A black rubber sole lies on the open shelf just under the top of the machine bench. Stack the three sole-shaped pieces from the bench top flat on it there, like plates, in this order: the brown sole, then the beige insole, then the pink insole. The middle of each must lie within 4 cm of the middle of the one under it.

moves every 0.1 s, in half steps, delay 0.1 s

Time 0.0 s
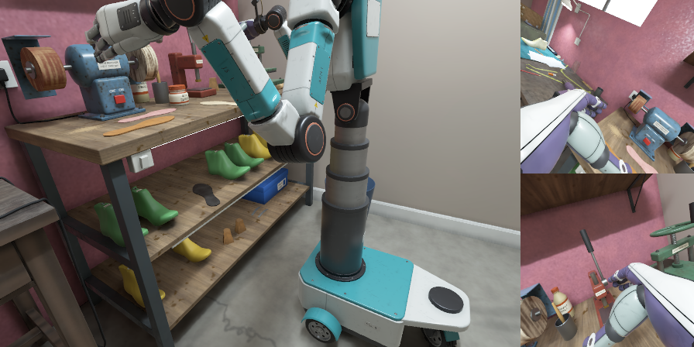C523 R465481569413547484473483595093t515490622i521603619m504605623r487605619l472601598e558533563 L433485404465531588593502536093t515510622i521397619m504395623r487394619l472399598e515539393

hold
Lm500501500
Li498500500m500515501r500508502l500502501
Li496500500m500539494r500536501l501519507
Li495500500m501557477r501558485l504543503
Lm502550466r503560464l509560482
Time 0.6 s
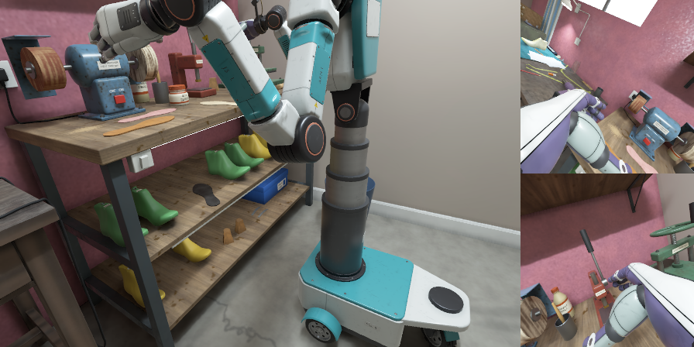C523 R465481569413547484473483595093t515490622i521603619m504605623r487605619l472601598e558533563 L433485404465531588593502536085t515510622i518397619m504423621r487418622l472410604e515539393

Lm502529471r504537462l509548467
Lr503515473
Lm501503494r501502490l502505487
Lr500502494l502501494
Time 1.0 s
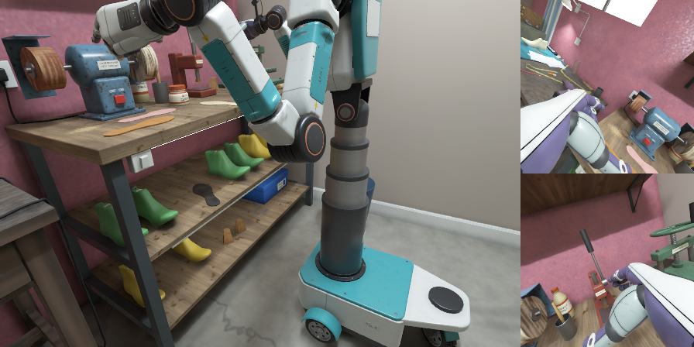C523 R465481569413547484473483595093t515490622i521603619m504605623r487605619l472601598e558533563 L433485404465531588593502536065t515510622i516397619m506463589r491468582l481467575e515539393

L499502504493502502500t500496500i499503501r500501497
L497506509484504503500t500492500i499506502
L492508516475506506500t500490500i500509503
L490510522468508508500t500490499i500510502
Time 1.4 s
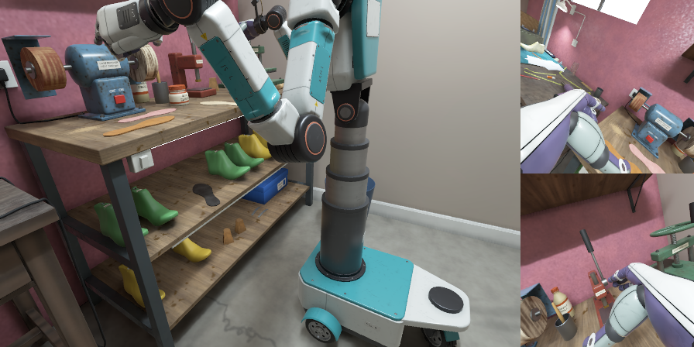C523 R465481569413547484473483595093t515490622i521603619m504605623r487605619l472601598e558533563 L432486406466538586594506534057t515504622i515401620m507464587r491468579l482467571e515538392

L490514524466510507500t500490496i500510497
L489516526464510507500t501492497i500508498m500500499
L489516526464510507500t501484500i501515502m500501496r500501496l501501498
L488516528466510507500t500502502i500500499m499500500r500500499l501500500
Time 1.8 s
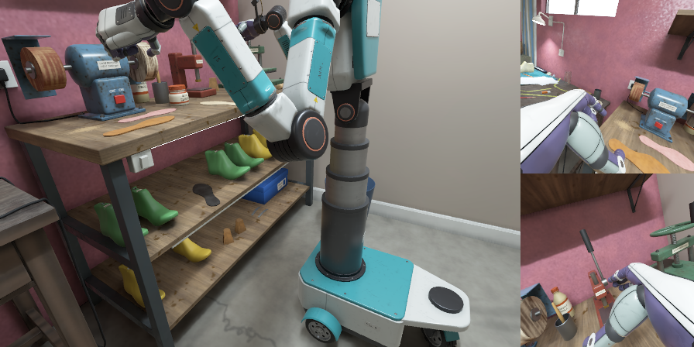C523 R465481569413547484473483595093t515490622i521603619m504605623r487605619l472601598e558533563 L430490411470558575595519524039t516492619i515414619m507464587r491468579l482467571e515536388

L488518530466512507500t499502497i499498496m500500501l500500501
L486520529464512507500t500497499i500503499m500500501r500500499l501500500
L485522531464512507500t501480498i502520498m500502496r500501496l501501497
L484524533466512507500t500502497i500498498m500500501r500501500l500500501
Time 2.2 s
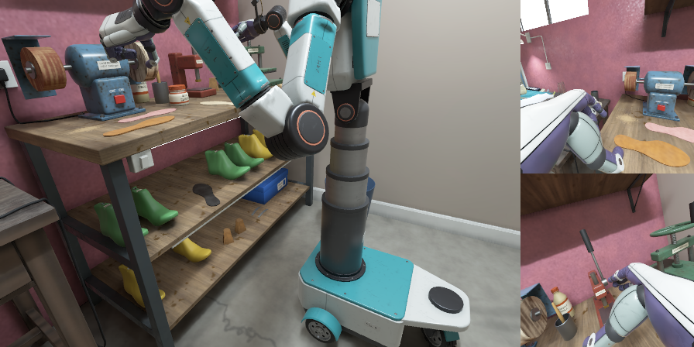C523 R465481569413547484473483595093t515490622i521603619m504605623r487605619l472601598e558533563 L427495417472575560596528508031t515487619i515418619m506464586r491469577l482468570e514532384

L484528535466512507500t500501501i500499499m500499500r500501500l500500501
L481532538466514505500t501493500i501506498m500500497r500501497l501500498
L477536541467516503500t499508499i499493498m500499501r500499501l501499501
L476544545467518503500t500506499i500494500m500500502r500499501
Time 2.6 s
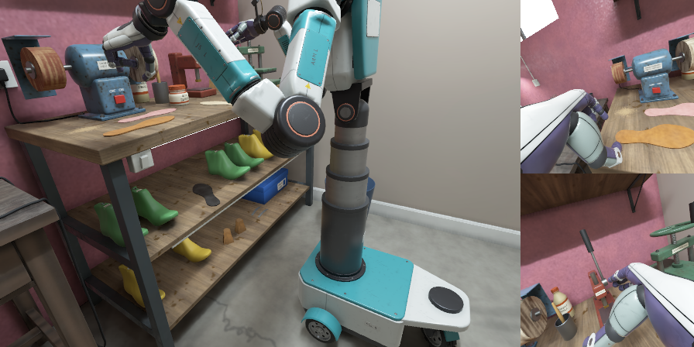C523 R465481569413547484473483595093t515490622i521603619m504605623r487605619l472601598e558533563 L423503424474588541594532490019t516480620i516426618m506464584r492470576l482469568e511529380

L470554551470522502500t500498501i500502500m500501499r500500499l501500500
R503498499 L462566555475526498500t501481499i502519497m500502496r500501496l501501496
L459572551479528493500t501481498l502501496
R500500500 L458574549483530488500m500502496r500501496l502501496
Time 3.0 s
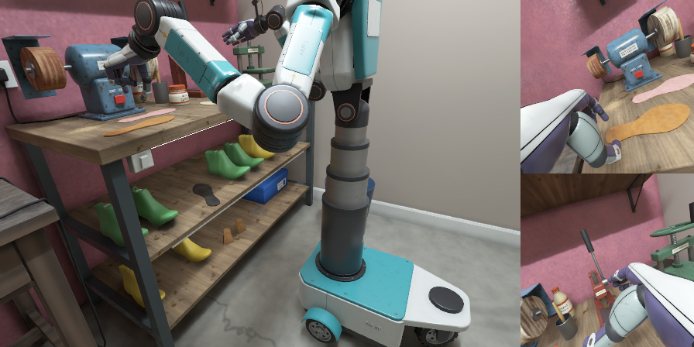C523 R465481568413547483473483595093t515490622i521603619m504605623r487605619l472601598e558533563 L416516434481595525590527467012t516475620i517432616m506465583r492470575l482469567e505524377

R499500502 L463562540486526487500t500497499i500502499m500501496r500501496l501500496
L472542526487520487500t500501500i500499500m500501496r500501496l501501496
L485522514493512491500t500517499i498486499m500497507r499499503l499499506
L495508502497504497500t500508488i499490493r499498505
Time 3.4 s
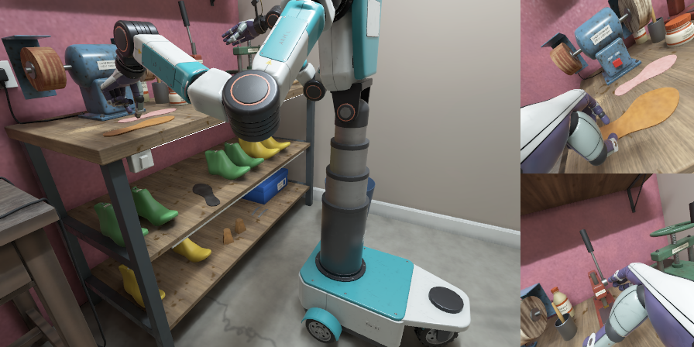C523 R465481569413547484473483595093t515490622i521603619m504605623r487605619l472601598e558533563 L409528441493598516585514450002t516469618i517436614m506467579r492471571l483469562e494517377

R503498499 Lt500507488i499489493
R501498498 Lt499505493i500494493r500499503l500498504
Lt499510500i499492501l500499502
Lt499511507i499491508l500499502
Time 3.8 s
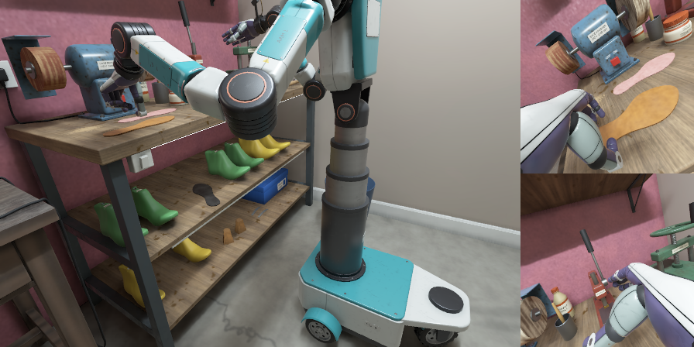C523 R465481569413547484473483595093t515490622i521603619m504605623r487605619l472601598e558533563 L409529442495599515585512448023t516481608i516422607m506464587r491468578l482468569e492516377

Lt499509507i500496508
L503498499i500496506
Lt500502502i500498502
hold
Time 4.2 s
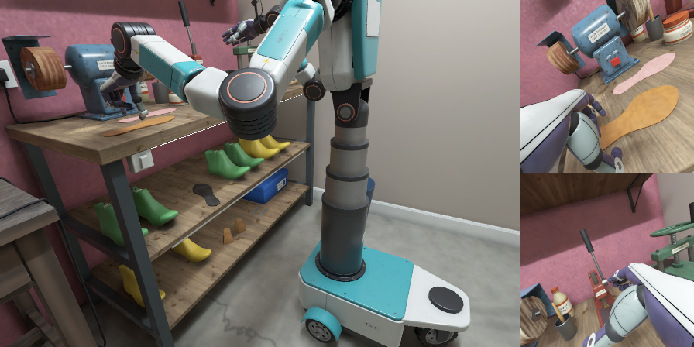C523 R465481569413547484473483595093t515490622i521603619m504605623r487605619l472601598e558533563 L409529442495599515585512448037t515491615i515415616m506464587r491468579l482468570e493516377

L500498500
hold
L501500504498500499500
L498510523491498497500
L497520539483498494500
L496524535481498493500
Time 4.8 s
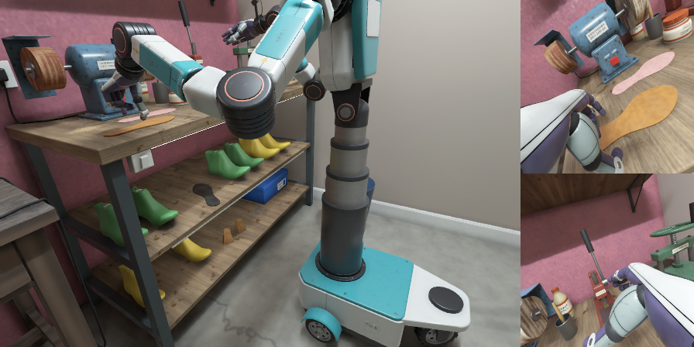C523 R465481568413547484473483595093t515490622i521603619m504605623r487605619l472601598e558533563 L409530444496599512585510448038t515491615i515413616m506464587r491468579l482468570e490515378

L497524520483498494500
L499526508491498497500
L501528503
L502526501
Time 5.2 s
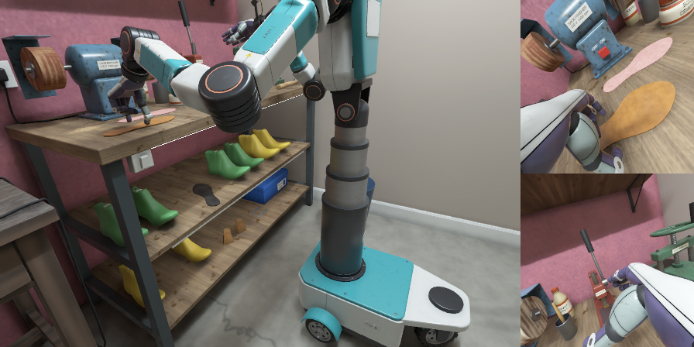C523 R465481569413547484473483595093t515490622i521603619m504605623r487605619l472601598e558533563 L408536448500600500586500449038t515491615i515413616m506464587r491468579l482468570e484513381

L500522500
L500524500
L500528500t500497497i500502497
L500528500500500500500t501494493i500505493
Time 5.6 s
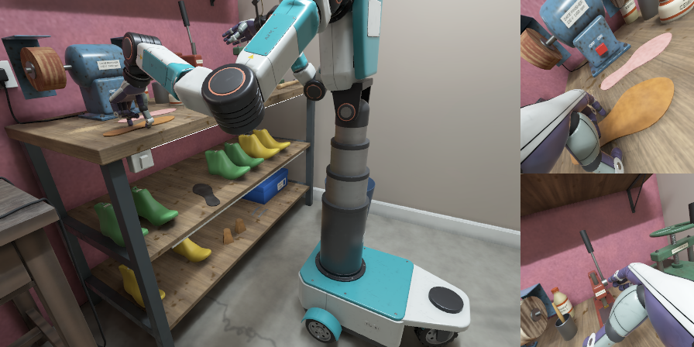C523 R466480569413546484473483595093t515490622i521603619m504605623r487605619l472601598e558532563 L408538449500600500586500449038t515491614i515413616m506464587r491468579l482468570e485514381

Lt501493494i500506493
Lt501494496i501507493
Lt501495498i501508496
R500498500 Lt501495498i500503500
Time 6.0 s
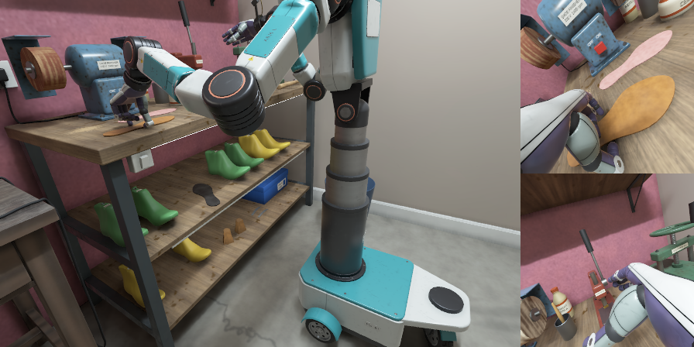C523 R466481569413547484473483595093t515490622i521603619m504605623r487605619l472601598e558533563 L408540449499600500586501449029t515484607i515416608m506464587r491468579l482468570e486515382

R498500499 Lt501500500i500501500
R498500499 Lt501496500i501506499m500501498r500501498l501500499
Lt501495499i501507498m500501497r500501496l501501498
Li501508498m500502496l501501497
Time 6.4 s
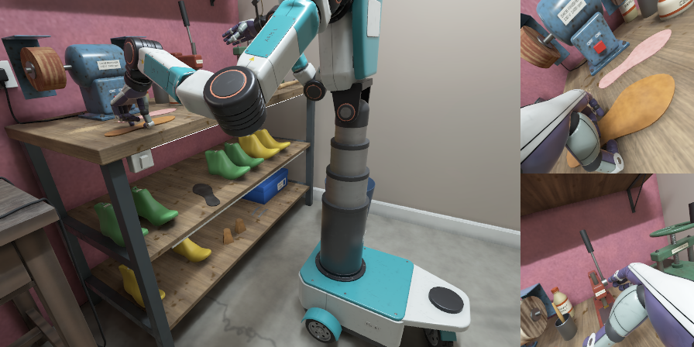C523 R466481569413547484473483595093t515490622i521603619m504605623r487605619l472601598e558533563 L408540449499600500586501449025t516482606i516420606m506464586r491468579l482468570e486515381

Lt500493499i501507498m500501496r500501496l501501497
Lt500492499i501508499m500501496r500501496l501500497
hold
Lt500491498i501509498m500501498r500501496
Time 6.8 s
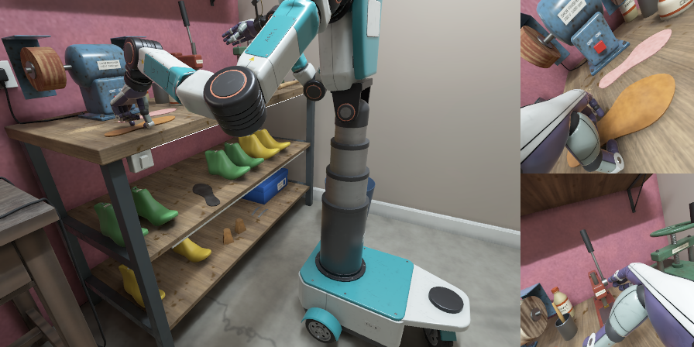C523 R465481569413547484473483595093t515490622i521603619m504605623r487605619l472601598e558533563 L408541449499600500586501449023t516482606i516422605m506465581r491470574l482469566e486515381

L500504500
L500500500t501489498i502511498m500500498r500500497l501500499
L500498500
L500496500t501488497i502512497m500500498r500500497l501500499
L500492500t501487496i502513496r500500497l501500499
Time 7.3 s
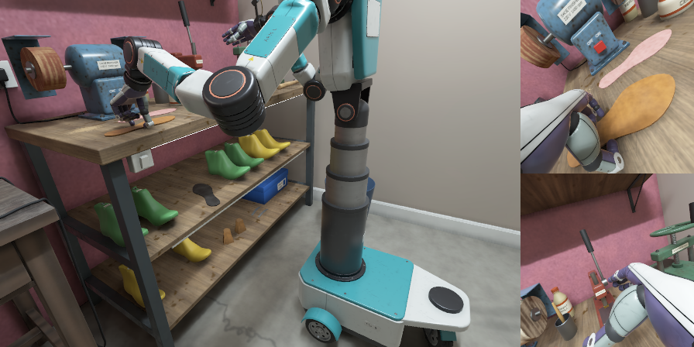C523 R465481569413547484473483595093t515490622i521603619m504605623r487605619l472601598e558533563 L408540449500600500586500449023t516482607i516422605m506466579r492470571l483469564e486515381

L500488500t501486496i502514495m500501498r500500497
L501484498
L503480499t501485495i503516494r500500497l501500499
L502474501
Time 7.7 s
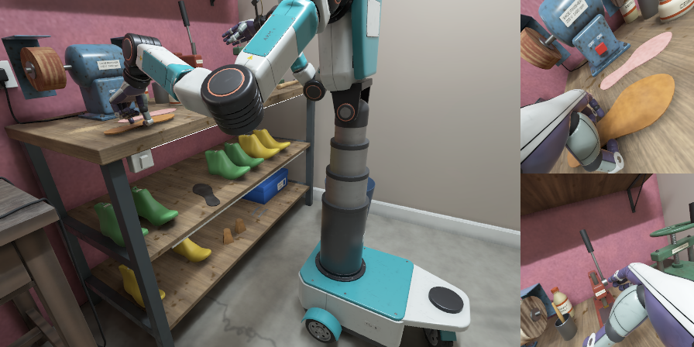C523 R465481569413547484473483595093t515490622i521603619m504605623r487605619l472601598e558533563 L408538449500600500586500449022t516481607i516422606m506467577r492470569l483469562e485514381

L500466500t501483494i503517493m500500498r500500497
L500456500
L500454500t501482494i503519493r499500497l501500499
L500472500
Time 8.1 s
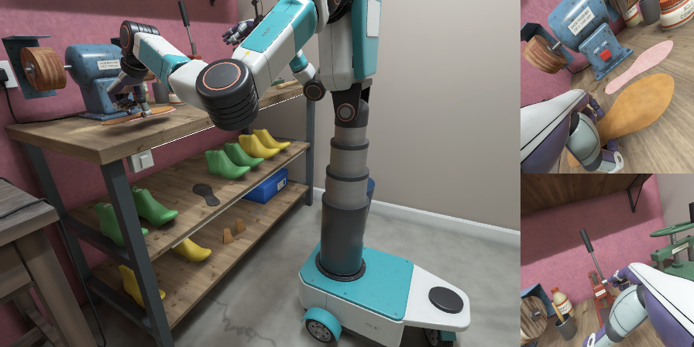C523 R465481569413547484473483595093t515490622i521603619m504605623r487605619l472601598e558533563 L408533449500600500586500449022t517481607i516422605m506467575r492470568l483469561e483512381

Lt501481493i504520492m500500498e499504504
hold
Lt501479492i504521491r500500497l501500499
L503498499500498500500i503522490m500500499
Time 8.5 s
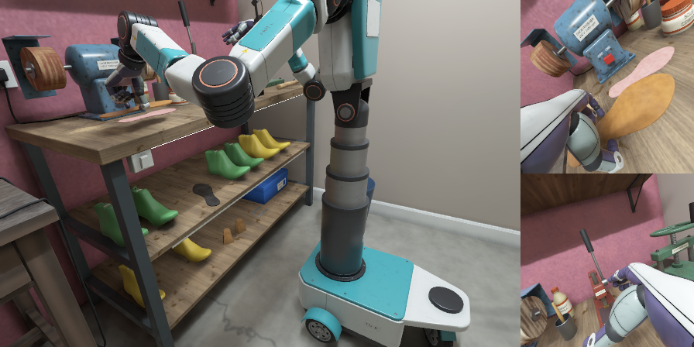C523 R465481569413547484473483595093t515490622i521603619m504605623r487605619l472601598e558533563 L408528449500600500586500449022t517481607i517422606m507467573r492471567l483469559e482511381

L505498491500492506500
L508500482501484511500t502477491i505523490m500501498
L514500473501478515500
L517498470502474520500
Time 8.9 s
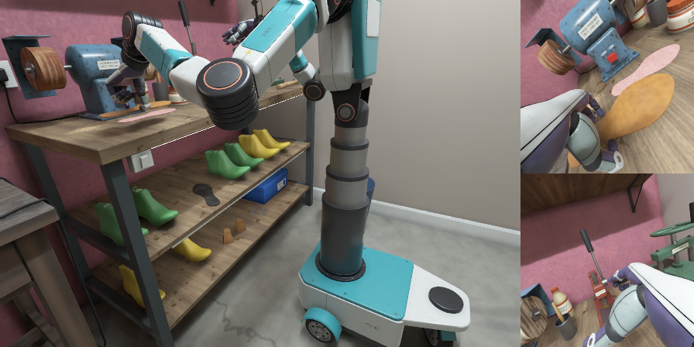C523 R465481569413547484473483595093t515490622i521603619m504605623r487605619l472601598e558533563 L409528447497600500588503453022t516481607i516422606m507467572r492471565l483469558e484512380

L519496464503474522500i503524489r500500498l500500499
L521496458503474522500
L525496452502476524500
L530496445502478526500
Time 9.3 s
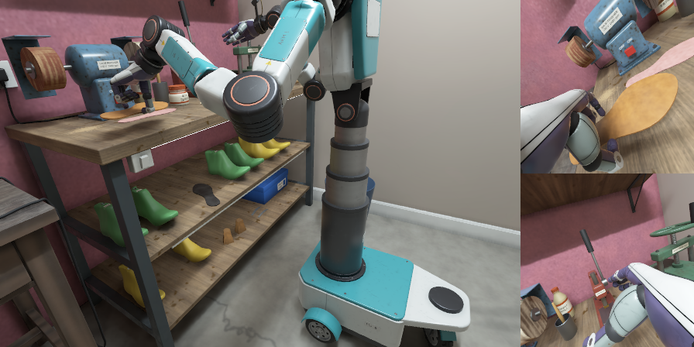C523 R465481569413547484473483595093t515490622i521603619m504605623r487605619l472601598e558533563 L412527439480598500594519473021t516481608i518422606m507468571r492471564l482469557e496519377

L535496434504482527500
L541498423504488527500
L548500415500496525500
L551504414499502521500
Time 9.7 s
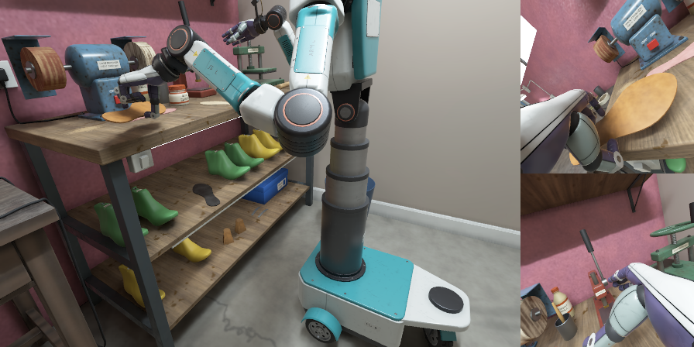C523 R465481569413547484473483595093t515490622i521603619m504605623r487605619l472601598e558533563 L419526424461592499591539486021t516481608i518422606m507468571r492471564l482469557e520526375

L551512414498508512500
L549522420497512503500
L546540433493512489500e571424455
L540552452491510478500
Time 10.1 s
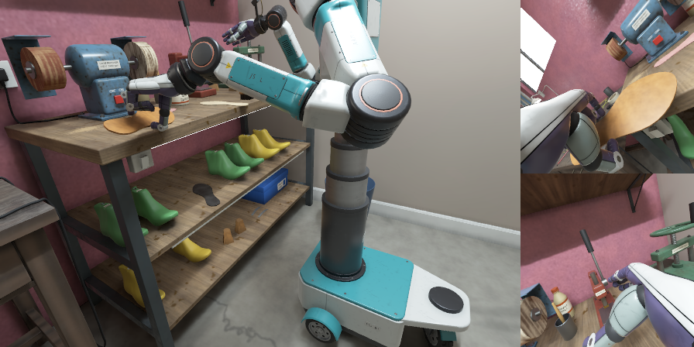C523 R465481569413547484473483595093t515490622i521603619m504605623r487605619l472601598e558533563 L429528408452587500586548482021t516481608i518422606m507468571r492471564l482469557e547519370

L527550478491504478500
L516538495494500481500
L508520501
hold
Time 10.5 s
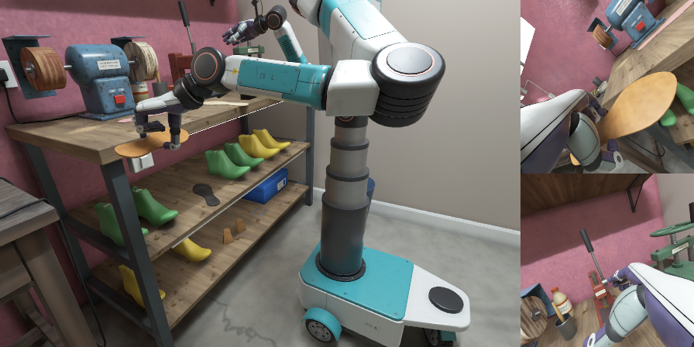C523 R465481569413547484473483595093t515490622i521603619m504605623r487605619l472601598e558533563 L437539399465594496591533475021t516481608i518422606m507468571r492471564l482469557e551510364

hold
L502498501498500499500
hold
hold
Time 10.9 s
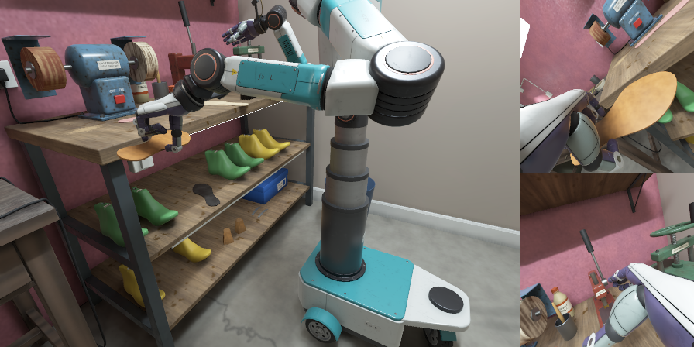C523 R465481569413547484473483595093t515490622i521603619m504605623r487605619l472601598e558533563 L437540399467594496592531475021t516481608i518422606m507468571r492471564l482469557e551510364

R500500500 L500500500
R500510500e489518482 L499508502t503477490m500500499l501500500e499514504
R500524500e479540463 L500522500e499530508
R498538499e476556460 L500538500501500498500e502542511
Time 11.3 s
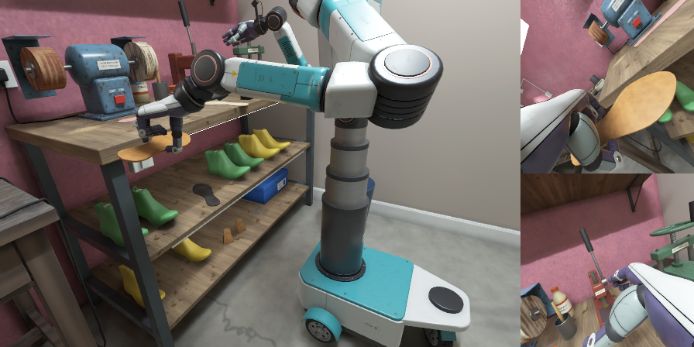C523 R465482569413547484473483595093t515490622i521603619m504605623r487605619l472601598e557534561 L437542400467594495592531474021t517481608i518421606m507468570r492471564l483469557e551511364

R500550500e478562459 L500548500e502548511
R499554502e482564460 L500552500e504550512
R500550500500500500500e481556468 L500548500e504546512
R500542500e481550476 L500542500e504540508
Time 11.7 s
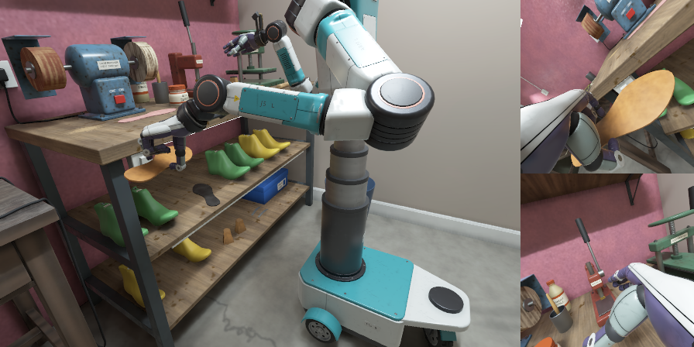C523 R465492569413547484473483595093t515490622i521603619m504605623r487605619l472601598e553548552 L437551399468594495592530475021t518481608i518421606m507468570r492471564l483469556e552521367

R500540500e482548479 L500540500e504538508
R500538500e481546481 L500538500e502536507
R500538500e481546481 L500536500e502536507
R500538500e480546478 L502538501e504536508
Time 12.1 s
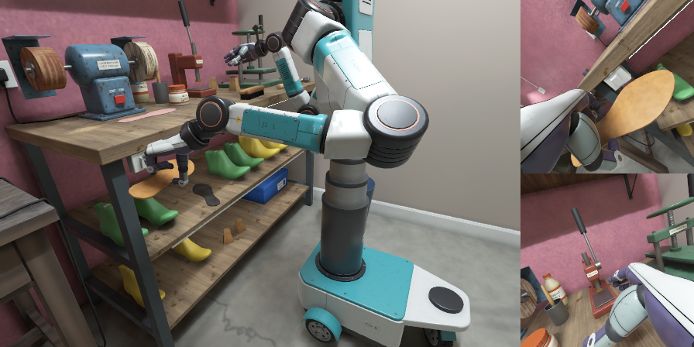C523 R465503569413547483473483595093t515490622i521603619m504605623r487605619l472601598e549559547 L437562399468594495592530475021t518481608i518421606m507468570r492471564l483469556e552530368

R503538499e478546478 L502538501e504534508
R503532499e470542477 L500532500e502532505
R503518499e463532479 L501522498e501526503
Re471514479 L501508498502500501500
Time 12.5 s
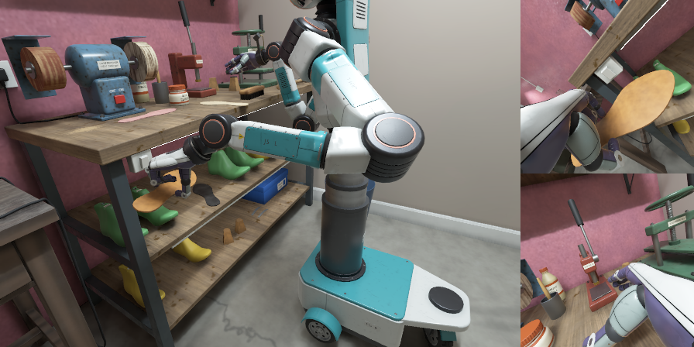C523 R465511569413547483473483595093t515490622i521603619m504605623r487605619l472601598e544569542 L437570400467594495592530474021t518481608i518421606m507468570r492471564l483469556e553537370

hold
hold
hold
hold
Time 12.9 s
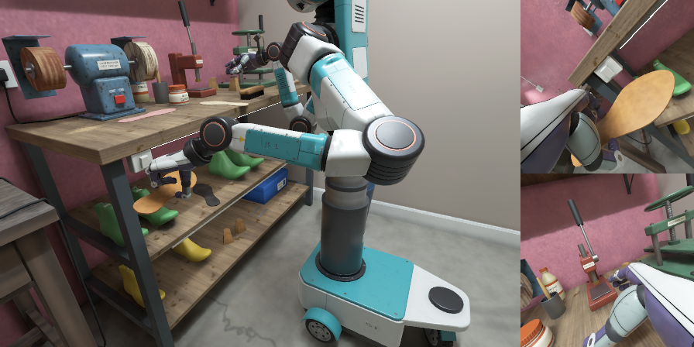C523 R465511569413547484473483595093t515490622i521603619m504605623r487605619l472601598e540570540 L437570399467594496592531475021t518481608i518421606m507468570r492471564l483469556e553539370

L509516518501504492500
L517532537502506482500
L519544555503504473500
L520552570502500471500
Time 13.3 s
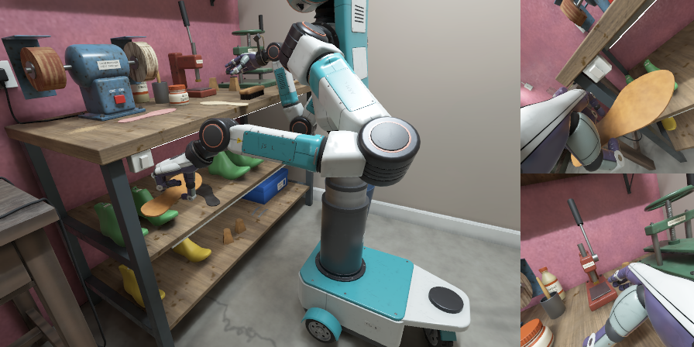C523 R465511569413547484473483595093t515490622i521603619m504605623r487605619l472601598e540570540 L440575405476597498593523473021t518481608i518421606m507468570r492471564l483469556e551539369

L518556578500496470500
L516556582497490472500
L516554584498486476500
L515550586498482480500
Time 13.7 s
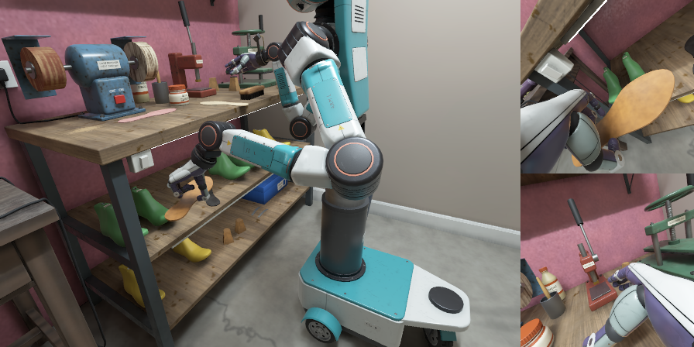C523 R465511569413547484473483595093t515490622i521603619m504605623r487605619l472601598e540570540 L444588422498600497597502478021t518481608i518421606m507468570r492471564l483469556e539548372

L517548586498478487500
L519546587499476491500
L518542589501472496500
L518540589503470499500
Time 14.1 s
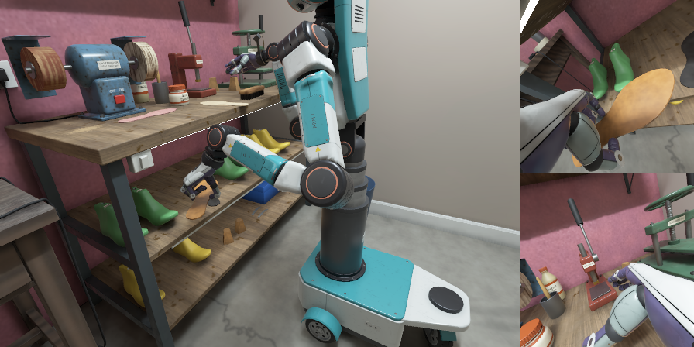C523 R465511569413547484473483595093t515490622i521603619m504605623r487605619l472601598e540570540 L448599441507600496600493495021t518481608i518421606m507468570r492471564l483469556e531563385

L519540591502470501500
L519538591503470503500
L517536593502470505500e502534585
L515536592502470507500e475522561
